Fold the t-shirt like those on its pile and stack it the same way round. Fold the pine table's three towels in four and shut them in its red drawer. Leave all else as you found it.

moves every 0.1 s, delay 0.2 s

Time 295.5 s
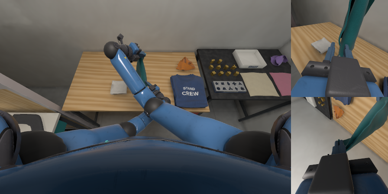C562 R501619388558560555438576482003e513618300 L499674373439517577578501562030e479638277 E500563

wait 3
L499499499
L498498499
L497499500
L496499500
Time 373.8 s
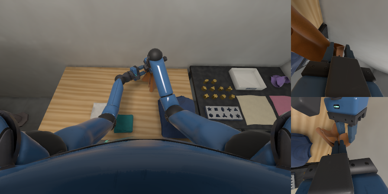C562 R508656389487592538450461578005e540632297 L506665402578517560492408537036e453638289 E500563

L500500500
hold
hold
hold
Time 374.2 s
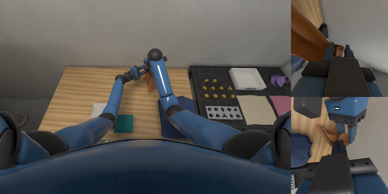C562 R508656389487592538450461578005e540632297 L506665402578517560492408537036e453638289 E500563

hold
hold
hold
hold
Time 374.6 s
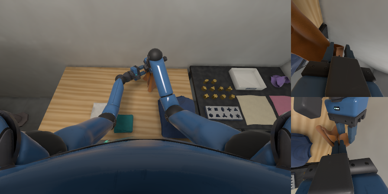C562 R508656389487592538450461578005e540632297 L506665402578517560492408537036e453638289 E500563

hold
hold
hold
hold
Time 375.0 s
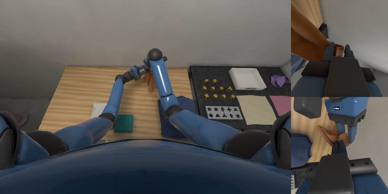C562 R508656389487592538450461578005e540632297 L506665402578517560492408537036e453638289 E500563

hold
hold
hold
hold
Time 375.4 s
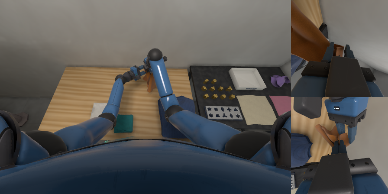C562 R508656389487592538450461578005e540632297 L506665402578517560492408537036e453638289 E500563

L500499500500500500478
hold
hold
hold
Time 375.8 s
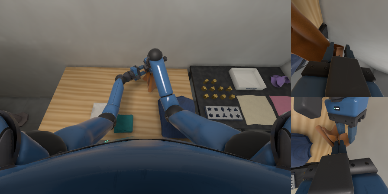C562 R508656389487592538450461578005e540632297 L506665402578517560492408537036e453638289 E500563

hold
L500500499
L500500499500500500493
L500500500500500500493
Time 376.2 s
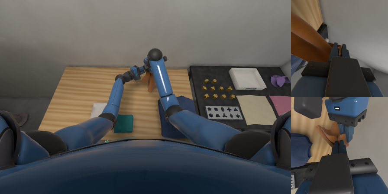C562 R508656389487592538450461578005e540632297 L506665402578517560492408537014e453638289 E500563

hold
hold
hold
hold
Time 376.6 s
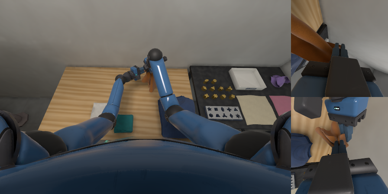C562 R508656389487592538450461578005e540632297 L506666402578517560492408537007e453638290 E500563

hold
hold
hold
hold
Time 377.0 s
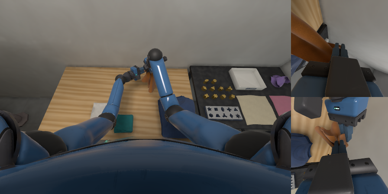C562 R508656389487592538450461578005e540632297 L506665402578517560492408537007e453638290 E500563

hold
hold
hold
hold
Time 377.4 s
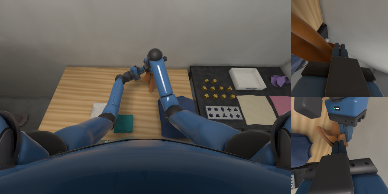C562 R508656389487592538450461578005e540632297 L506665402578517560492408537007e453638290 E500563

hold
hold
hold
hold
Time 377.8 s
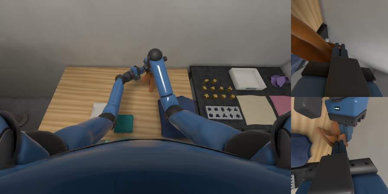C562 R508656389487592538450461578005e540632297 L506665402578517560492408537007e453638290 E500563

hold
hold
hold
hold
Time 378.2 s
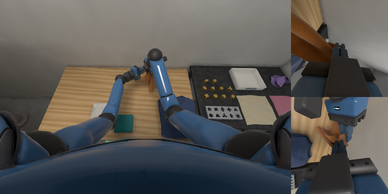C562 R508656389487592538450461578005e540632297 L506665402578517560492408537007e453638290 E500563

hold
hold
hold
hold
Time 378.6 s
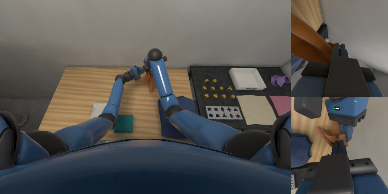C562 R508656389487592538450461578005e540632297 L506665402578517560492408537007e453638290 E500563

hold
hold
hold
hold
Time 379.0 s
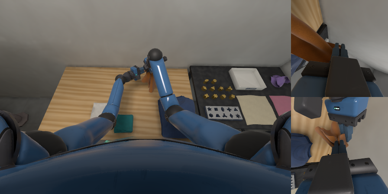C562 R508656389487592538450461578005e540632297 L506665402578517560492408537007e453638290 E500563

hold
hold
hold
hold
hold
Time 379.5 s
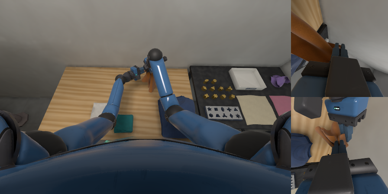C562 R508656389487592538450461578005e540632297 L506665402578517560492408537007e453638290 E500563

hold
hold
hold
hold
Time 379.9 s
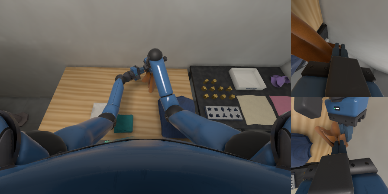C562 R508656389487592538450461578005e540632297 L506665402578517560492408537007e453638290 E500563

hold
hold
hold
hold
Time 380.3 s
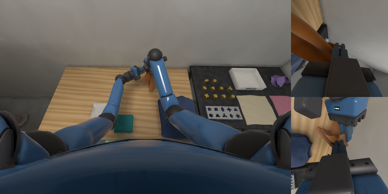C562 R508656389487592538450461578005e540632297 L506665402578517560492408537007e453638290 E500563

hold
hold
hold
hold
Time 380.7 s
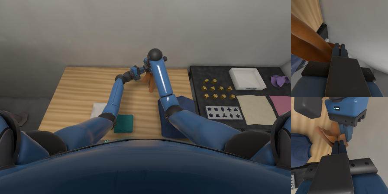C562 R508656389487592538450461578005e540632297 L506665402578517560492408537007e453638290 E500563

hold
hold
hold
hold
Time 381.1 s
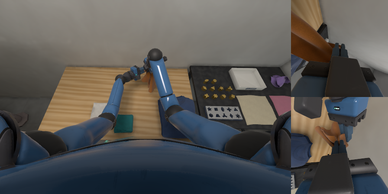C562 R508656389487592538450461578005e540632297 L506665402578517560492408537007e453638290 E500563

hold
hold
hold
hold
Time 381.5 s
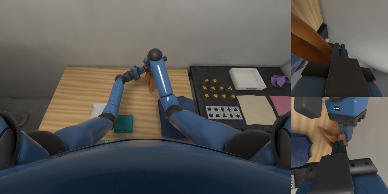C562 R508656389487592538450461578005e540632297 L506665402578517560492408537007e453638290 E500563

hold
hold
hold
R500500499500500500514
R500500499500500500513
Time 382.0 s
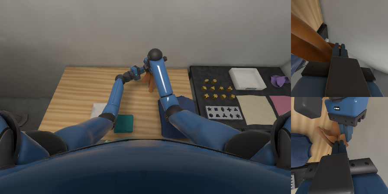C562 R508656389487592538451461578005e540632297 L506665402578517560492408537007e453638290 E500563

hold
R500499500
hold
hold
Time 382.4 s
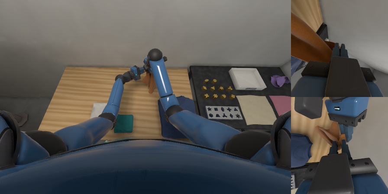C562 R508656389487592538451461578018e540632297 L506666402578517560492408537007e453638290 E500563

hold
hold
R501498499 L499499499
R503494497 L498499499
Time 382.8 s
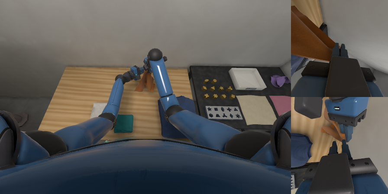C562 R508656389487592537450461578018e540632297 L506666402578517560492408537007e453638290 E500563

R507490495500500500504 L496500500
R511486493 L493500500
R514485490500501502514 L491499499500500501500
R517491487499503505500 L489498498500500505500
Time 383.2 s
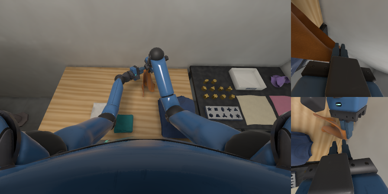C562 R511652387487592538450461578018e541633297 L504665402578517560492408537007e452638289 E500563

R519498484499504507500 L487494496501500509500
R522503483499505510500 L486486493501499512500
R523507481498506512505 L485479489501499513500
R523509480498506513500 L485473486501499514500
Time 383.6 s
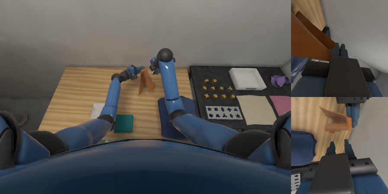C562 R519650380479590538460457581032e547637291 L499662401575526560503407536007e451640285 E500563

R521510480498506513500 L485471485500499514500
R517510481498506512500 L486471485500499514500
R512510482498506512504 L489473486501500514500
R507510483498506513500 L493476489501500515500
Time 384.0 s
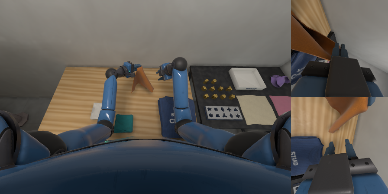C562 R528655372465586538477453585037e554642280 L492650394567541562523409536007e450642280 E500563

R504509484498507514500 L495480490501500516500
R503509485498507515500 L495481490501500516500
R503510485498507515500 L495481490500499516500
R502510485498508515500 L496481491500499517500
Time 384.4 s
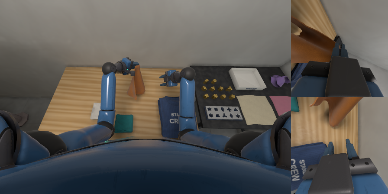C562 R531659365451578540496453588041e558646268 L489641389555555563544417534007e451642280 E500563

R501510486498508515503 L496481491501499517500
R501510486498507515500 L495482491501499517500
R500510486499507515500 L495484491501499517500
R500510487498507515500 L496485492500499516500
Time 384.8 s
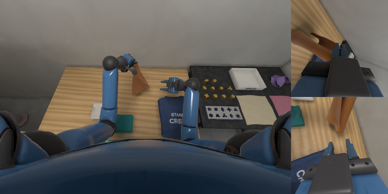C562 R531663358439566544517457589041e558647256 L486633385538566565563430535007e454641284 E500563

R499509487498507515500 L496485492500499516500
R499508488498508515500 L497486493501500517500
R498509488498508515500 L497488494501499517500
R496508488498507515500 L498488494501499517500
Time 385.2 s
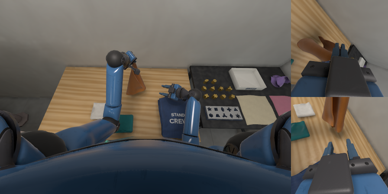C562 R531668353431552550537466587044e556647246 L485626382519573566578448534007e459639287 E500563

R494507488498507514500 L499489494500499517500
R492507488499507514500 L500489494500499516500
R490507489499507515500 L501490494501499516500
R488507489498507515500 L502490495501499517500
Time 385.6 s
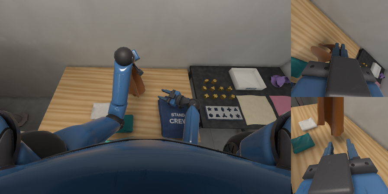C562 R529671347427537557553478582044e554647236 L484621379499574567588469535007e465637290 E500563

R488506490498507514500 L502491496501499516500
R489506491498506513500 L502493496500499514500
R490505492499505511500 L502495497500499512500
R493503495499504508500 L502496498501500509500
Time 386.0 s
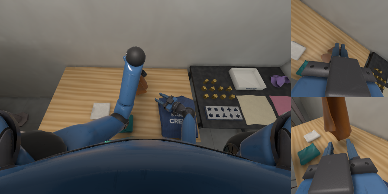C562 R523674343426523564564494577044e553645229 L485617377480571568593491536007e471635290 E500563

R495502496499503505500 L501497499501500506500
hold
hold
hold
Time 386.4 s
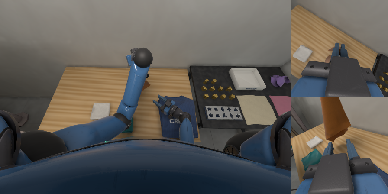C562 R521675341428517567568500573044e554644225 L485616377473568568593500536007e473635290 E500563

hold
hold
R500500501 L501500500
hold
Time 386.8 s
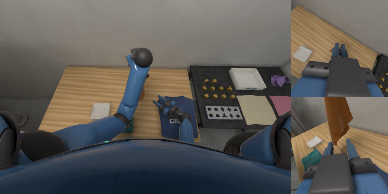C562 R521675341428517567568500573044e554644225 L485616377473568568593500536007e473635290 E500563

L500500500
hold
hold
hold
